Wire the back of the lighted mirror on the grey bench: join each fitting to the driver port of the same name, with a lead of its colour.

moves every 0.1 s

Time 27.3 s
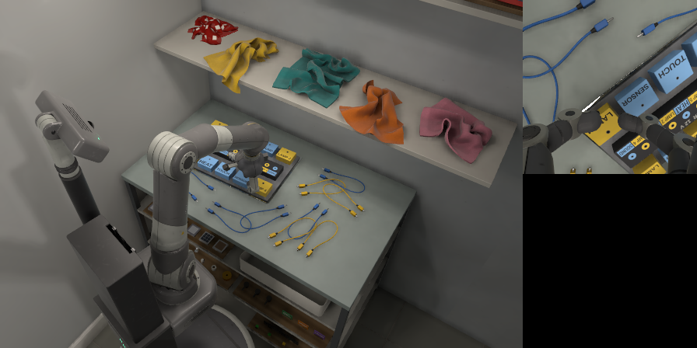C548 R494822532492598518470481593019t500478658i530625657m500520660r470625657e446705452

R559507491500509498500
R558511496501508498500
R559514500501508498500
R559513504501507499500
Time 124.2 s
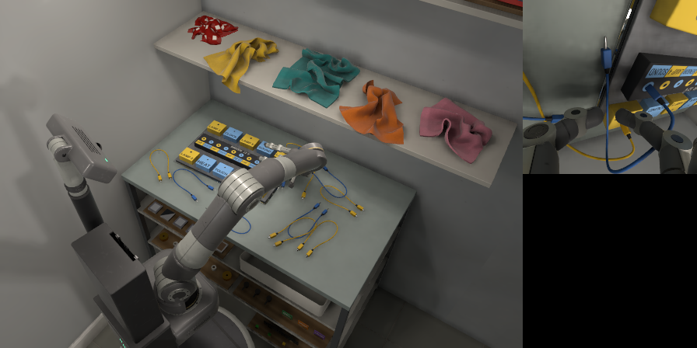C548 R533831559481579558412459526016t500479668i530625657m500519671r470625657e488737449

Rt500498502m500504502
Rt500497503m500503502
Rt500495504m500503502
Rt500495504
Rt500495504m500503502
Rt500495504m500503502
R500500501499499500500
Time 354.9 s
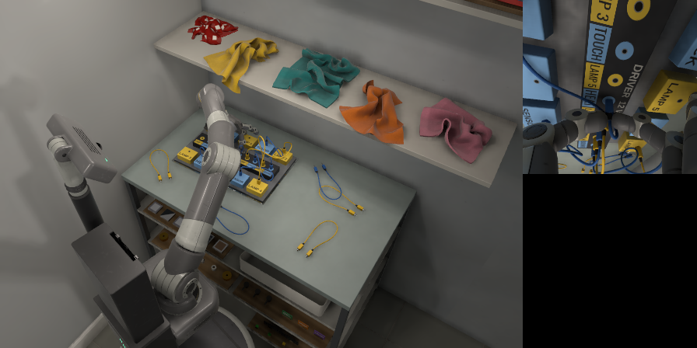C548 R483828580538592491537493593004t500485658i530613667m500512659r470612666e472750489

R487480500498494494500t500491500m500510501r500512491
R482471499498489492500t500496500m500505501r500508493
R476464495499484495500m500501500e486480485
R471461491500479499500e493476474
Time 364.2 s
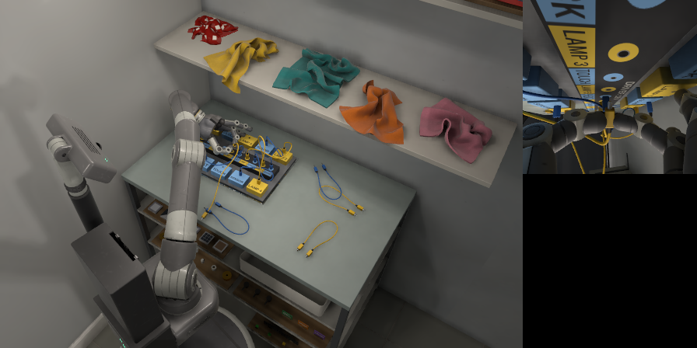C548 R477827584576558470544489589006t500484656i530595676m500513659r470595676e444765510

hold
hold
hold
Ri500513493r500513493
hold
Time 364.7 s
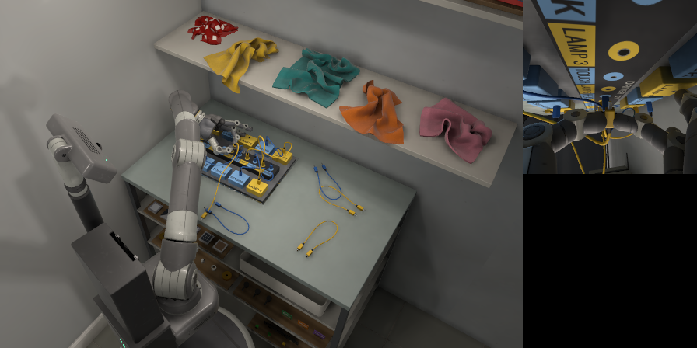C548 R477827584576558470544489589006t500484656i530597675m500513659r470598675e444765510

Ri500513492r500513492
Ri500513492r500513491
Ri500513491r500512491
Ri500512491r500512491
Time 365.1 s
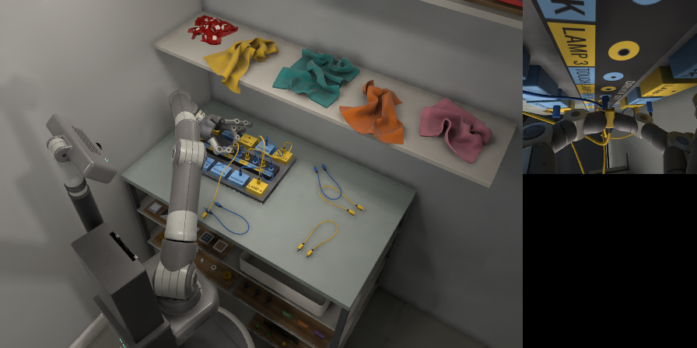C548 R477827584576558470544489589006t500484656i530615664m500513659r470615664e444765510

Ri500511491r500510491
Rr500508494
hold
hold
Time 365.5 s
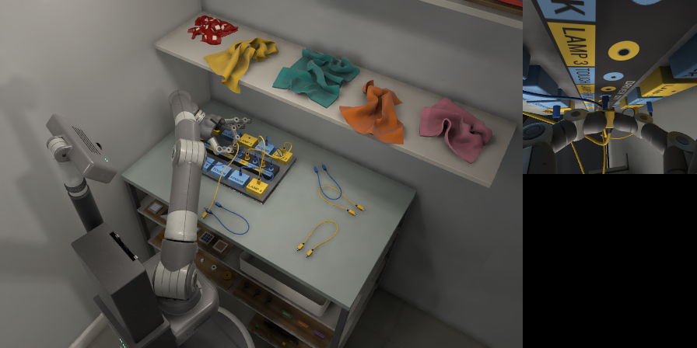C548 R477827584576558470544489589006t500484656i530626655m500513659r470626655e444765510

R500503500
R500507499
R500508499e506503502
R500507499
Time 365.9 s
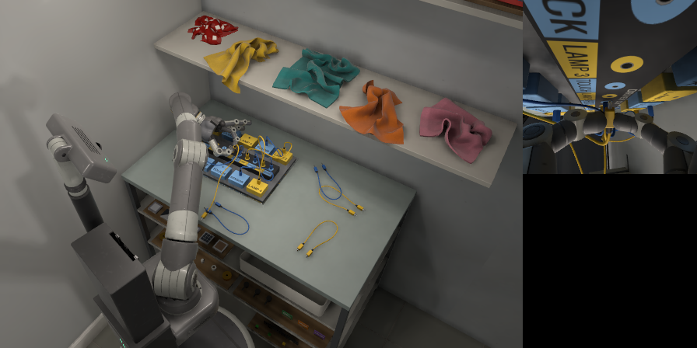C548 R477829583576558470544489589006t500484656i530626655m500513659r470626655e445765510

R500505500
hold
hold
hold
R501500500t500507497i500501499m500488494
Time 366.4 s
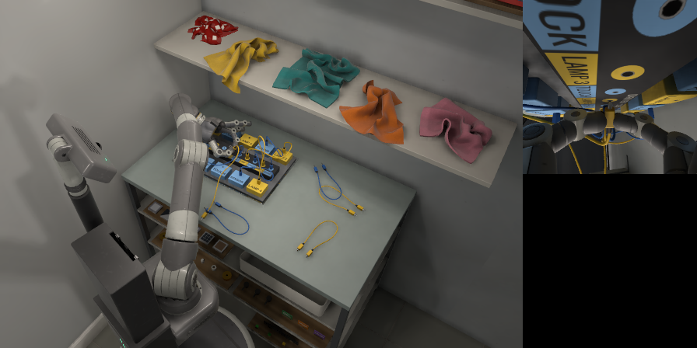C548 R477830583576558470544489589006t500484656i530626655m500513659r470626655e446766510

R501501500
R500502499499500501500t500507496
hold
R498501501499500501500
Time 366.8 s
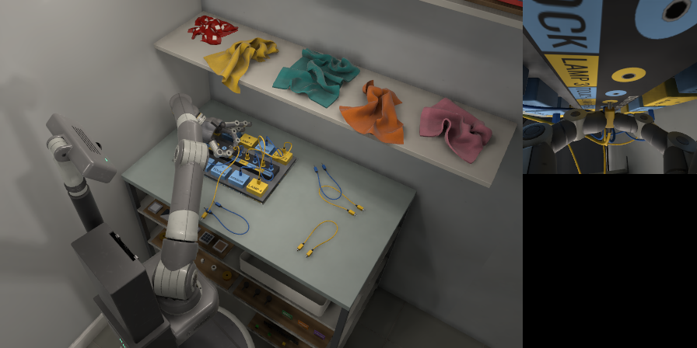C548 R477831583575559470544490589007t500484657i530627654m500514659r470626655e446766511

R497500502499500501500t500505497m500492496
R496500502499500502500
R495500503501499505500
R495499503503499509500
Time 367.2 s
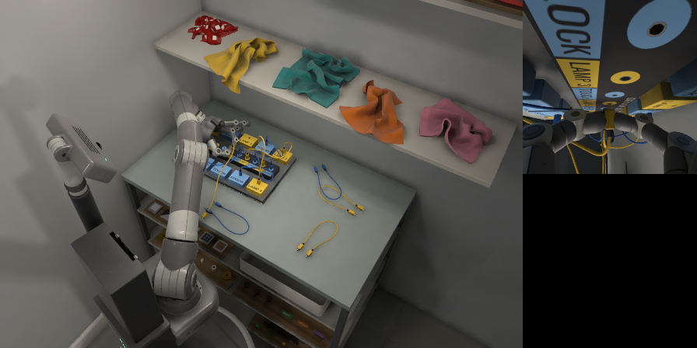C548 R475831585572563471543493590007t500484657i530627654m500514659r470626655e446767511

R498498502504499511500
R500499500505499514500
R500499500506499515500
R501498500504500510500
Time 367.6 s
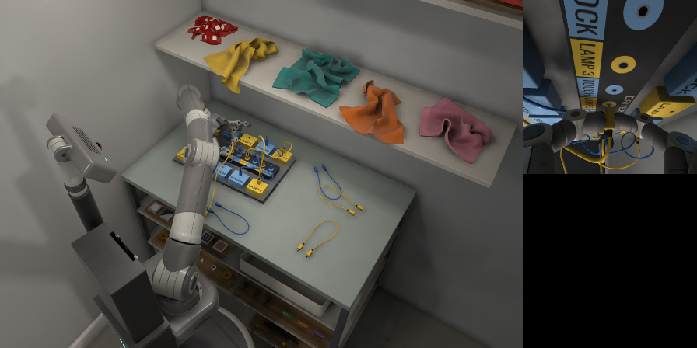C548 R475831585558578477543494590007t500484657i530627654m500514659r470626655e455762506

R500499500
hold
hold
hold
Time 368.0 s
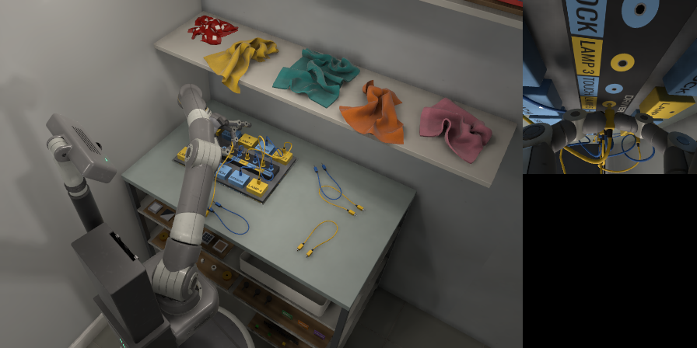C548 R475831585557579477544495590007t500484656i530627654m500514659r470626655e456762506

hold
hold
hold
hold
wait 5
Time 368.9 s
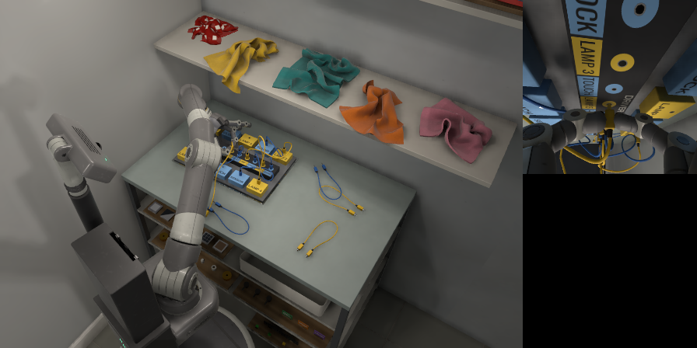C548 R475831585557579477544495590007t500484656i530627654m500514659r470626655e456762506

hold
hold
hold
hold
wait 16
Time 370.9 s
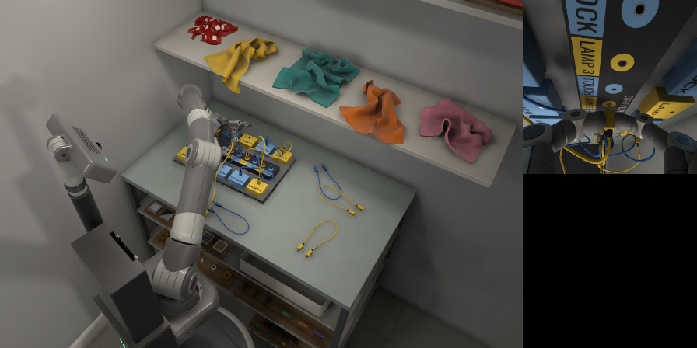C548 R475831585557579477544495590007t500484656i530627654m500514659r470626655e456762506

hold
hold
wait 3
R499500500502500501500i500499501
R499500500503499501500
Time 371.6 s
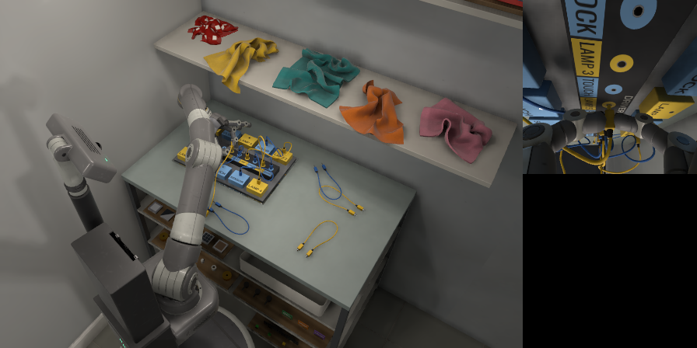C548 R474831585557579478544494590007t500484657i530627654m500514659r470626655e457761505

hold
R499500500501500500500
hold
hold
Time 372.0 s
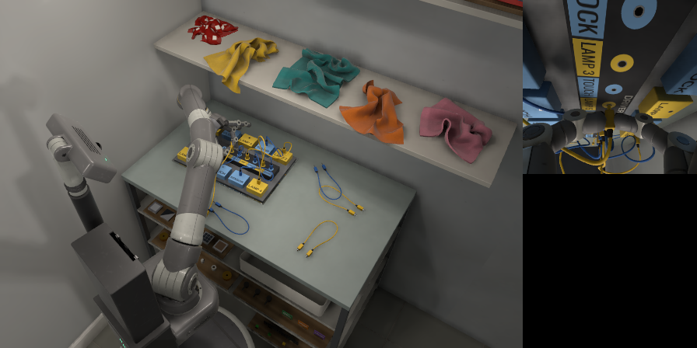C548 R474831585557580480543492590007t500484657i530626655m500514659r470626655e458760504

hold
hold
hold
hold
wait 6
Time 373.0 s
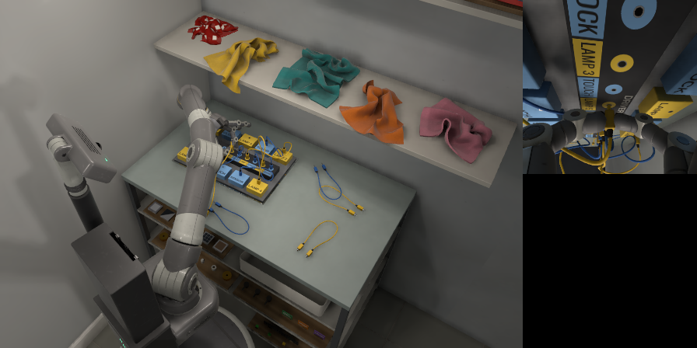C548 R474831585557580480543492590007t500484657i530626655m500514659r470626655e458760504

Rt500499501i500498502m500500501r500498502
Rt500504498i500496503m500492496r500495504
Rt500510495i500493506m500483490r500493506
Rt500515492i500493506m500476485r500493506
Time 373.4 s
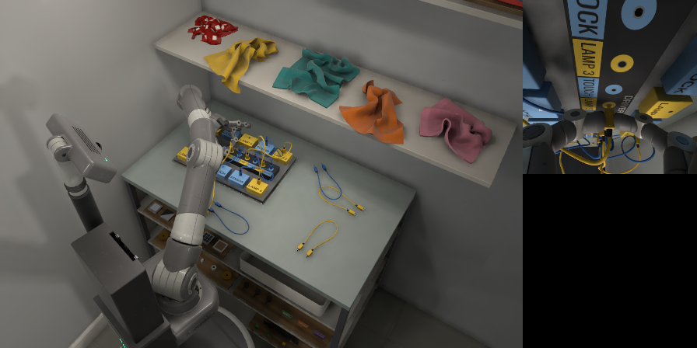C548 R474831585557580480544492590006t500484657i530621660m500513659r470621660e458760504

R501501500i500492506m500478486r500492506
R501502500i500492506r500492506
R501503500i500492506r500492506
R500504500i500492505r500492505
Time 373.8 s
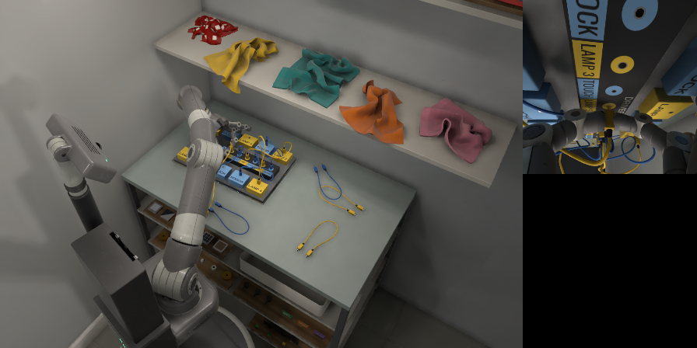C548 R474832585557580480543491590006t500484657i530616664m500513659r470612667e458760504

R500504500i500492505r500492505
R501505500i500492505m500478487r500492505
Rr500492505
Rr500492504
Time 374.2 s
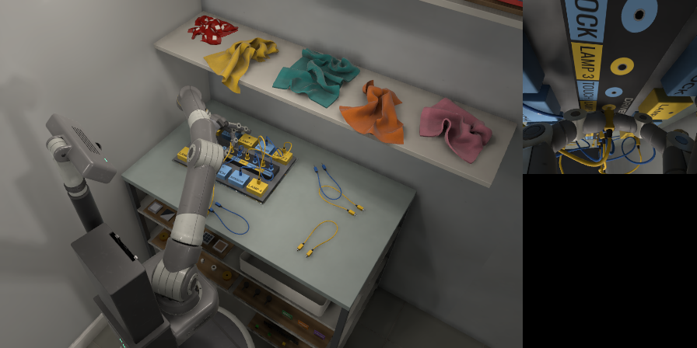C548 R474832585557580481544490589006t500484657i530615665m500513659r470602673e458760504

Rt500515491r500493504
Rr500494503
Rt500511494i500494504m500483491r500497501
R501502500t500504498i500498501m500494497r500501499
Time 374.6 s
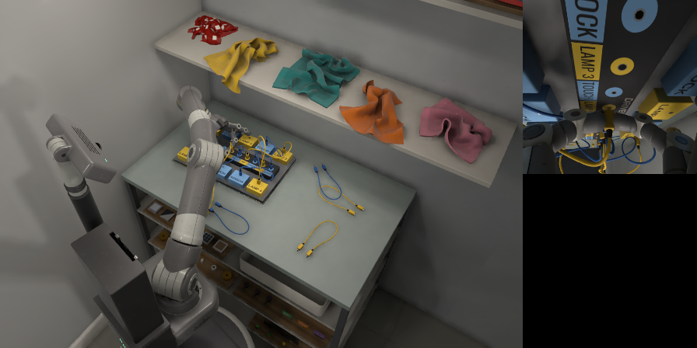C548 R474832585557580481544490589006t500484657i530615665m500513659r470595676e459760504

R500500500t500499500i500499500m500501500r500504498
Rt500498500i500500501m500502500
R500500499499500501500t500497500i500500501
R501496500501499507500i500499501
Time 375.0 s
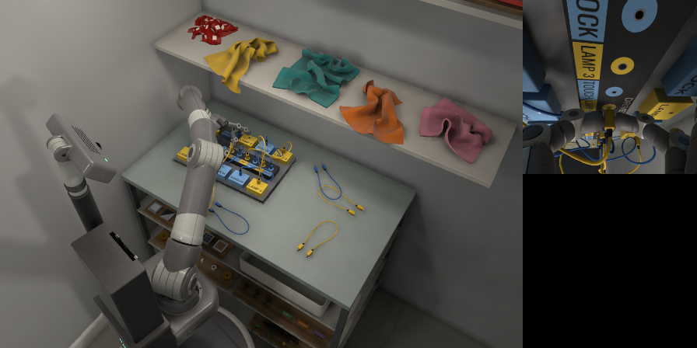C548 R474832585557580481544491590011t500481657i530617664m500516660r470599674e458760504

R503491500504499513500i500499501e524494487
R504489499506499516500i500499500
R502489500506499515500i500505496
R500492500504499509500i500505496
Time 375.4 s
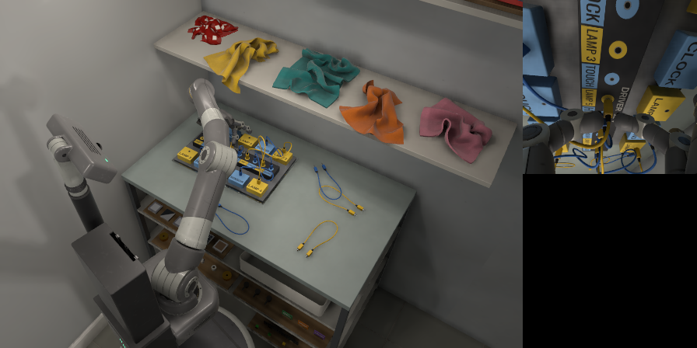C548 R475828585539591488544493590012t500480657i530614666m500515659r470599674e469757497

Rm500501500r500510495
R500500500500500501500i500505496m500502500r500516490
Ri500505495r500516490
Rt500504501i500506494m500496501r500517487
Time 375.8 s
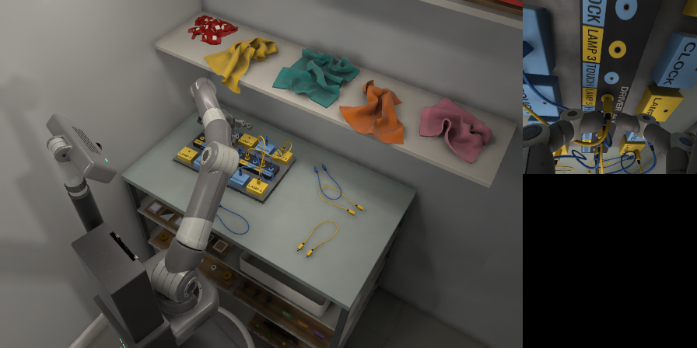C548 R474827586536593490543493590013t500480657i530621660m500517660r470615665e470757496

R500501500t500505501
hold
R500501500t500499500m500495500
Rm500498500
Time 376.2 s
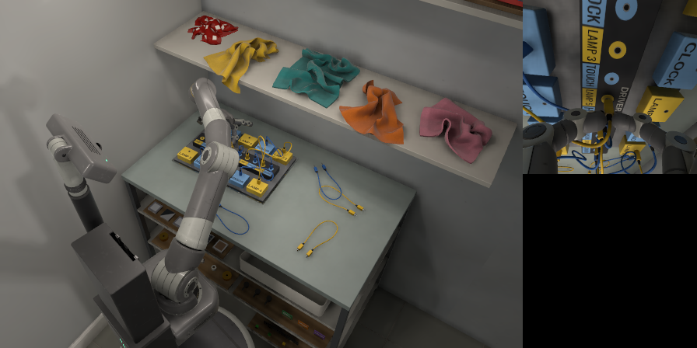C548 R474828586536593490543493590006t500483658i530624657m500512661r470624657e470757496

Rt500507496i500499502m500488493r500498502
Rt500515491i500496504m500479485r500493506
Rt500517491i500493506m500477484
Rt500517490i500493506m500476483r500492506
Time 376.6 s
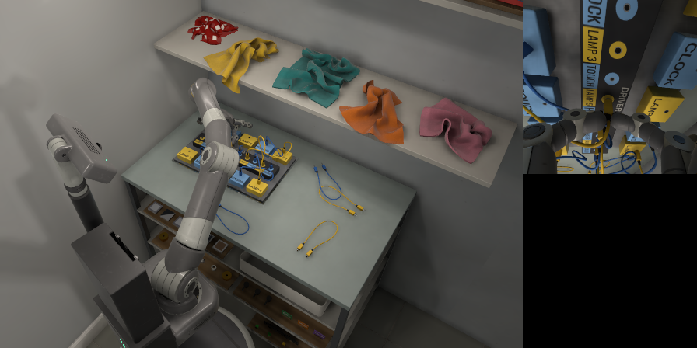C548 R474828586536593490543493590005t500483658i530620661m500511660r470618662e470757496

R501500500t500517490i500492506m500475483r500492506
R502501500t500518489i500492506m500474482r500492506
R502503500i500492506m500473481r500492505
R502506499t500519488i500492505m500472480r500492505
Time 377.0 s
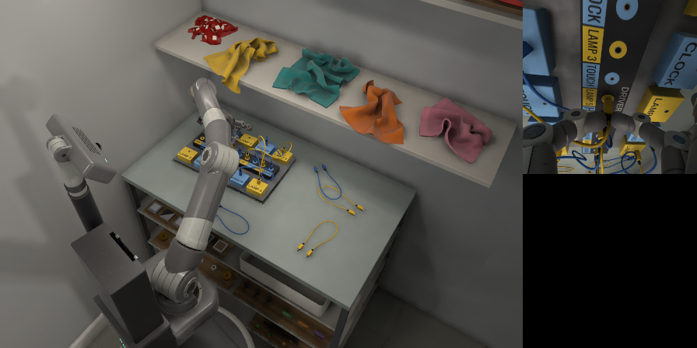C548 R474828585536593490543493590005t500484658i530611668m500511661r470608669e470757496

R502509499i500492505r500494504
R502510500i500493504m500471479r500493504
R502510500t500520487i500493504m500470478
R503512499
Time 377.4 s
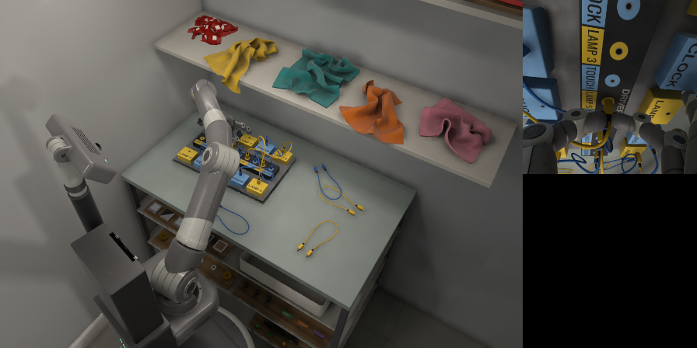C548 R475829585536593490543492590005t500484658i530602673m500512661r470601674e471757496

R503514499t500521487i500495503m500469477r500497501
R503516499i500496502r500496502
R503517499
Rr500496502
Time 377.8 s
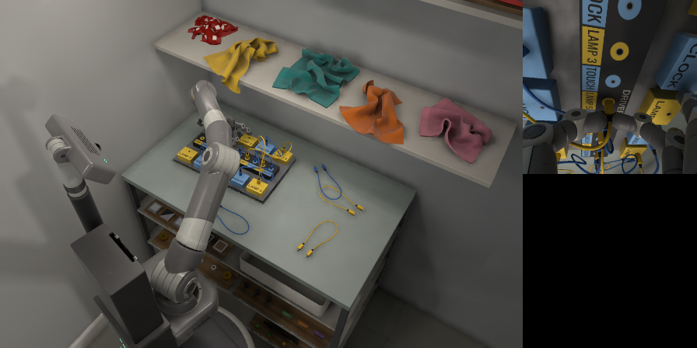C548 R475829585536593491543492590005t500484657i530597675m500513660r470597676e471757496

Ri500498501r500497501
hold
R503514500
R502507500
R501501500
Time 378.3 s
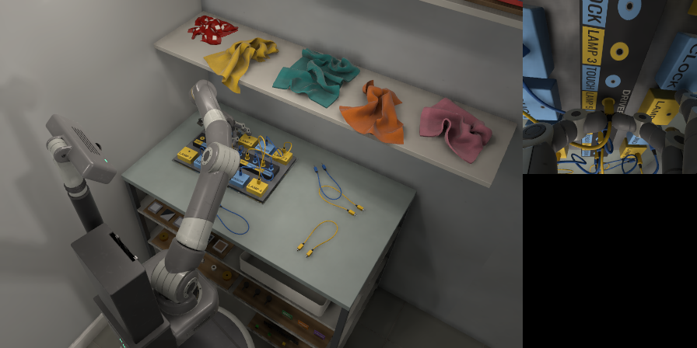C548 R475829585536593490543493590005t500484658i530596676m500512660r470594676e471757496

R500499499
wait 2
R501500500
R500499500t500514490i500507496m500476484r500508496
R497497501499500498500t500502496i500520488m500493494r500517491
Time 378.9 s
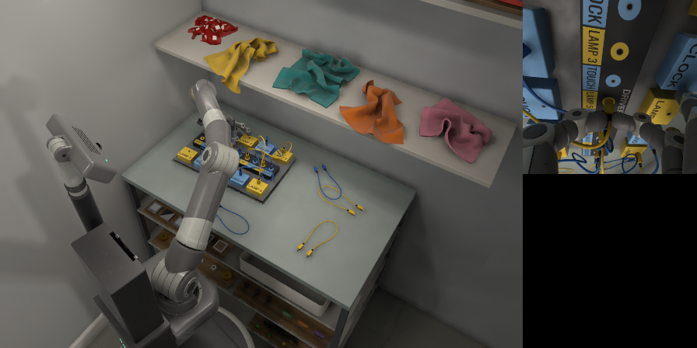C548 R474829585536593490543493590004t500485659i530597676m500512661r470596676e470757496

R493493502498499496500t500494499i500520487m500506499r500522487
R486486502498495494500t500493499i500516489m500509499r500522485e484497505
R481477499498490493500t500493500i500513490m500510500r500515488e482490499
R478468492499484495500t500496500m500505500e488478486
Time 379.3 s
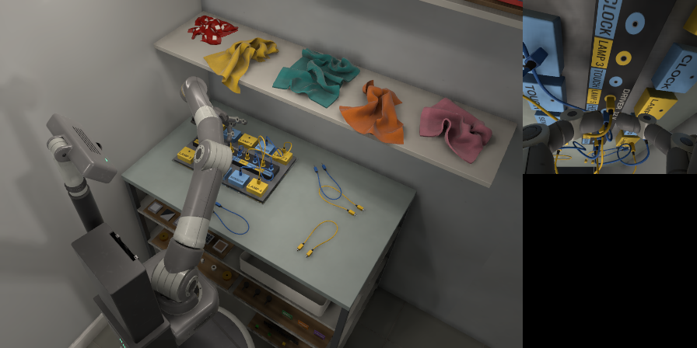C548 R470824586543590489538493592015t500480658i530617663m500518660r470619662e464755497

R478462484499479499500t500499500m500501500e498469471
R480463475500476504500e507463457
R482469469500475508500e513464448
R484476466500477509500
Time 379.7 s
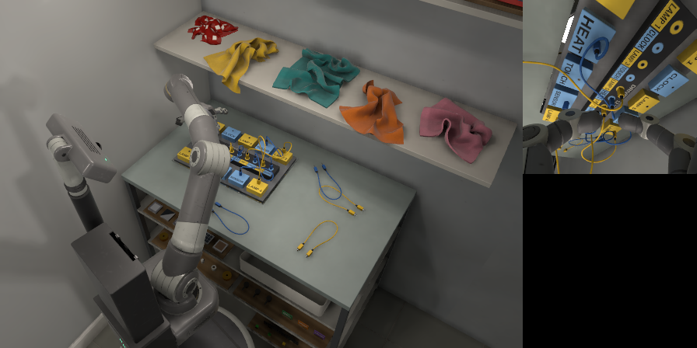C548 R460808576542591506501493600019t500478658i530625657m500520660r470624657e466739480

R487483467499480510500
R489487469498481510500
R491491469497482510500e514489462
R492496467496483509500e516493465
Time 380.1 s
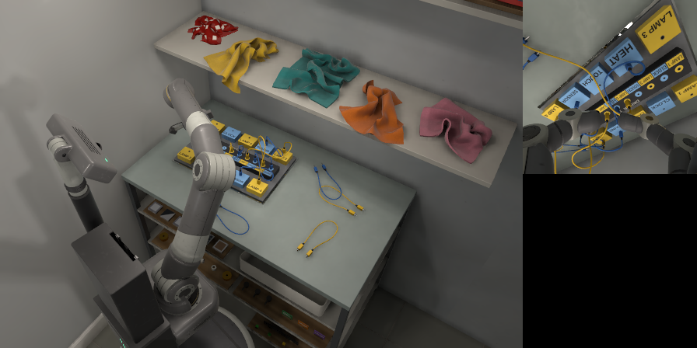C548 R454801562526595515471493596019t500478658i530625657m500520660r470624657e471731460

R495501467496483507500e518496467
R496505466496482507500e529505471
R497510460495481507500e540514473
R500515455495480506500e541517470
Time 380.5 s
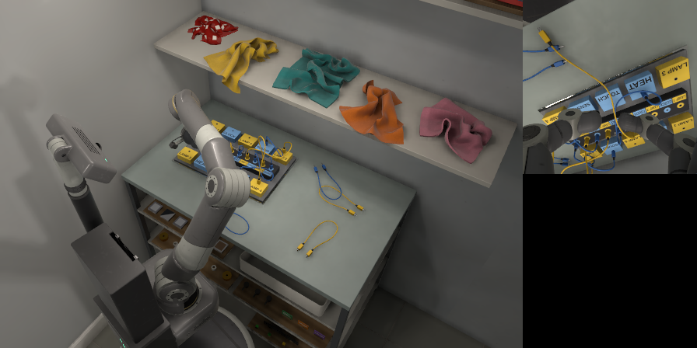C548 R451804547512598515446494584019t500478658i530625657m500520660r470624657e482732446

R499520451495478506500e538518469
R499524449494477505500e537521471
R501531453493479504500
R502538458493482503500
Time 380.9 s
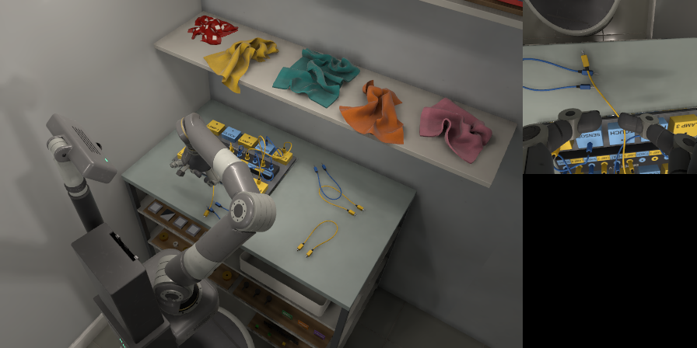C548 R450815525502599511421495561019t500478658i530625657m500520660r470624657e498741432

R502543466495486502500
R502545473496489501500
R502537482497493500500
R501525490498496500500
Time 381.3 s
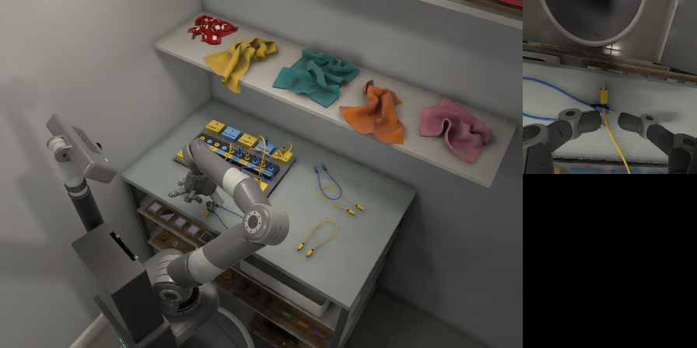C548 R451833513499600505412497547019t500478658i530625657m500520660r470624657e505748428

R500513495499498500500
R500505498
hold
hold
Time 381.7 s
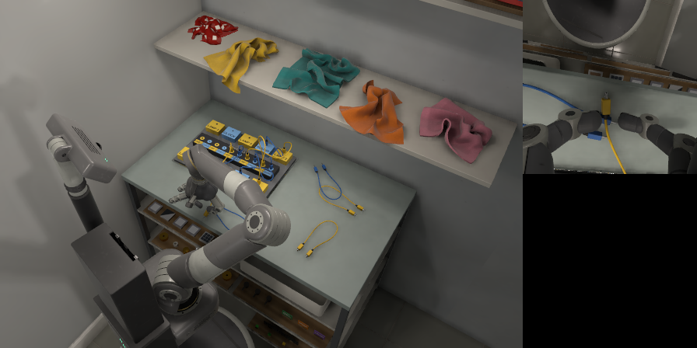C548 R451837511499600504411497545019t500478658i530625657m500520660r470624657e506749428

R502507501497499502500
R503513501493498503500
R503516502493498503500e506508516
R501515501496499502500
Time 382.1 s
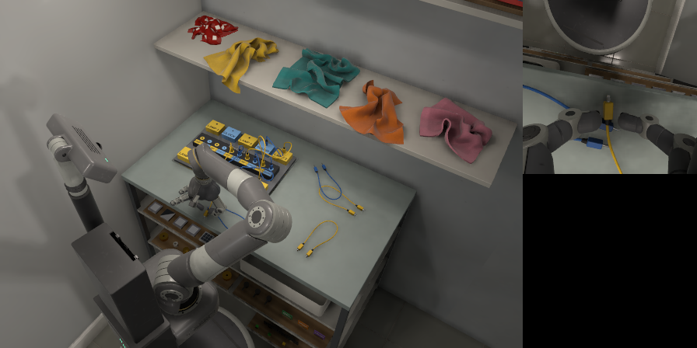C548 R452841512495600496410497543019t500478658i530625657m500520660r470624657e508751433

R501509500
hold
R500500499500500500500
hold
Rt500505500m500496500
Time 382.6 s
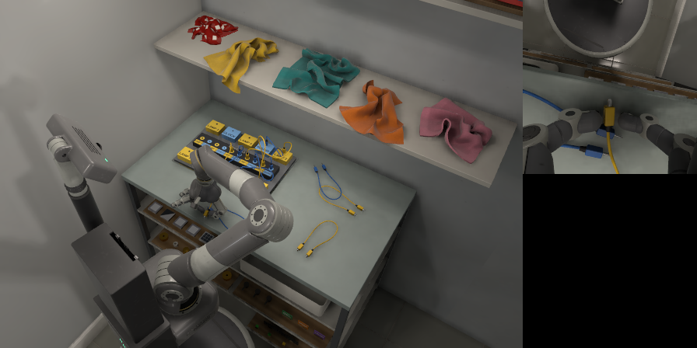C548 R452844511495600495410497543019t500478658i530625657m500520660r470624657e508752435

Rm500495500
R500501499t500505500
Rt500504500m500495500
R500501500t500498500m500499500
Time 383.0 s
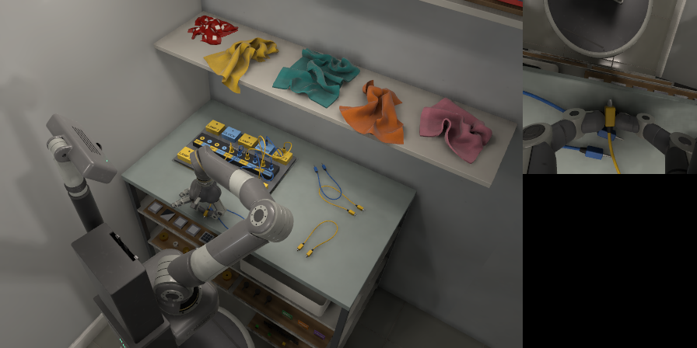C548 R452844511495600495410497543010t500482658i530625657m500516660r470624657e508752434

Rt500503497i500498501m500492496r500498502
Rt500509494i500495504m500484491r500495504
Rt500514492i500493506m500478487r500493506
Ri500492506m500480488r500492506
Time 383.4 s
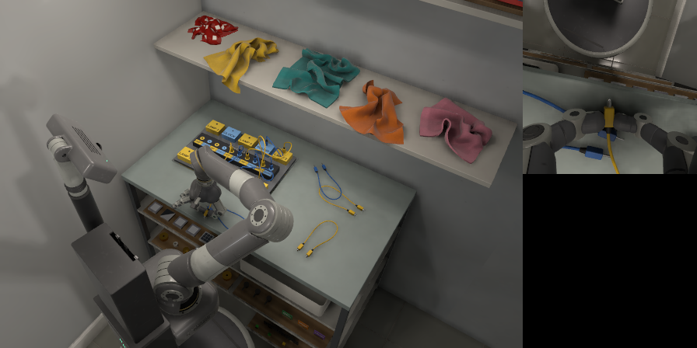C548 R452844511495600495410497543007t500483657i530621660m500513659r470621659e508752435

Ri500492506r500492506
Ri500492506r500492506
Ri500492505r500492505
Rt500513493i500492505r500492505
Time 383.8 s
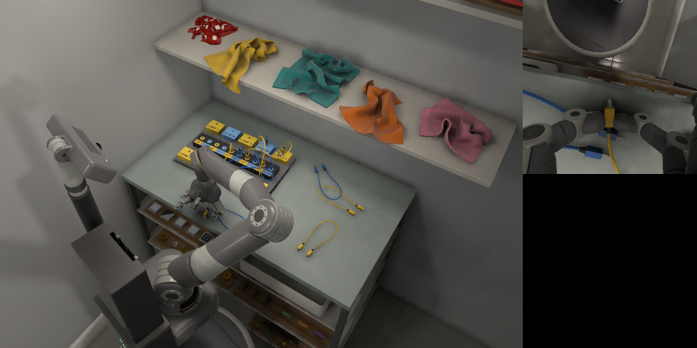C548 R452844511494600495410497543006t500483656i530611668m500513658r470615664e508752434

Ri500492505r500492505
Ri500492505r500492505
R501498500i500492505m500480488r500492505
R502494502
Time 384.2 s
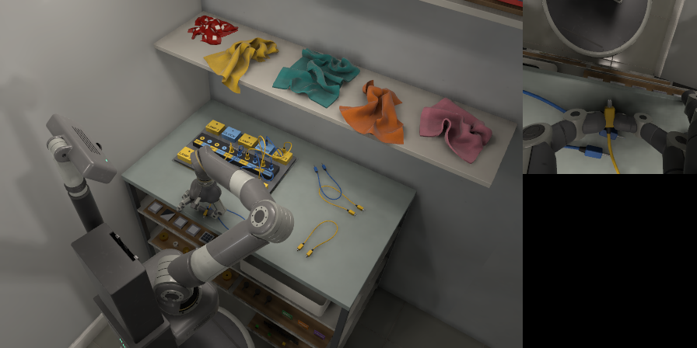C548 R452843511494600496410496543006t500484657i530602673m500513658r470611667e509752434

R503488505500501499500i500496502r500492505
R504481509501503499500i500499500r500493504
R506473513504507498500r500494504
R509466518507511496500i500499500r500494503
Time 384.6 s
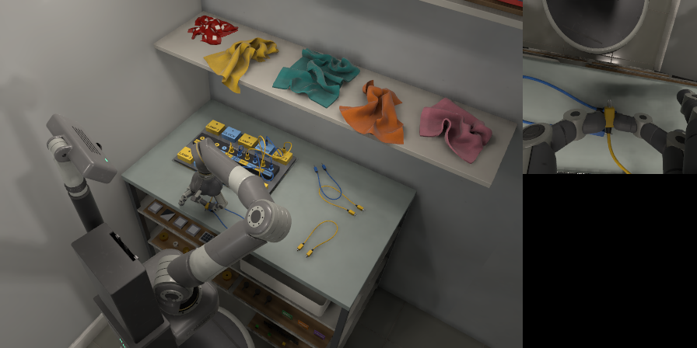C548 R454835516495600499412496548006t500484657i530598675m500513659r470602672e506749432

R511460522509515494500i500497501r500494503e485484491
R512457526510518493500i500496501r500494503
R512456527510518493500
R512456526510518492500
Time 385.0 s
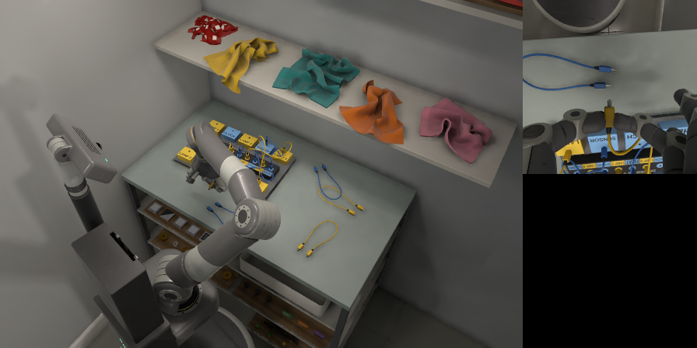C548 R459819525505599511424496565006t500484657i530595676m500513659r470596675e497741429

R513456527510519491500
R512457527509519490500
R512461528508518489500
R514467530508517488500
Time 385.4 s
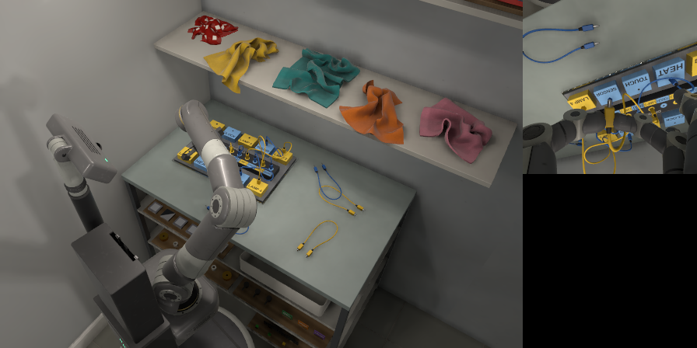C548 R466798539526594521449495586006t500484657i530594676m500513659r470595676e481730431

R515481530507514489500e465485520
R514493529505511490500e471491523
R515500528504509490500e475494524
R514503526504508491500e484498525
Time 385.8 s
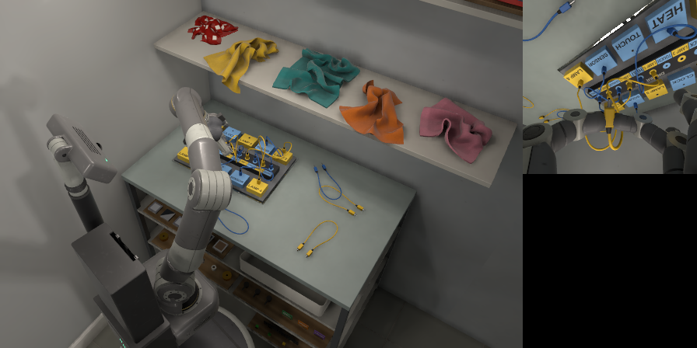C548 R473792551545587521465495594006t500484657i530594676m500513659r470595676e467725442

R513506525504507491500e497504527
R513508524503506492500e502508529
R513509525503506492500e502510532
R514510526503507491500
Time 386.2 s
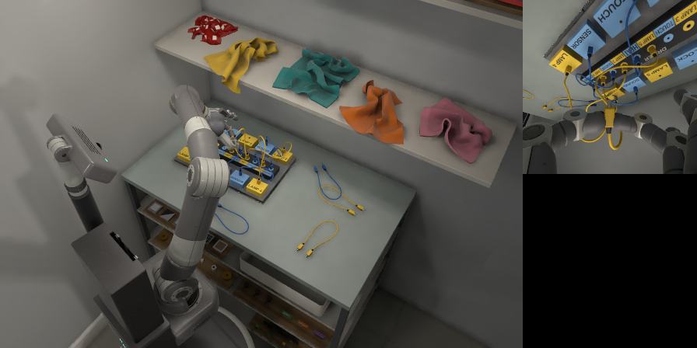C548 R479794562557580519476495597006t500484657i530594676m500513659r470595676e467728455

R515511528502508490500
R515511530502508490500
R516512534502508489500
R518514536501509488500
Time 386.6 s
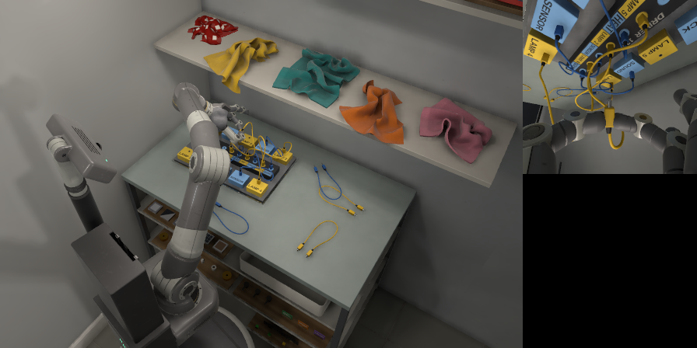C548 R487798575571570512488494599006t500484657i530594676m500513659r470595676e466735473

R516520539501509489500e491533552
R513525541501508490500e490538552
R509532540500506493500e489541548
R503537539500503497500e489542542
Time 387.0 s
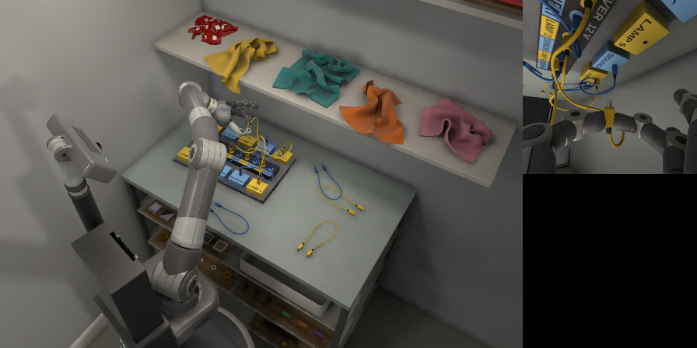C548 R494808593580560503501495600006t500484657i530594676m500513659r470595676e461751496

R502539533500502499500e492541535
R504539527
R504533518500500500500
R504524509
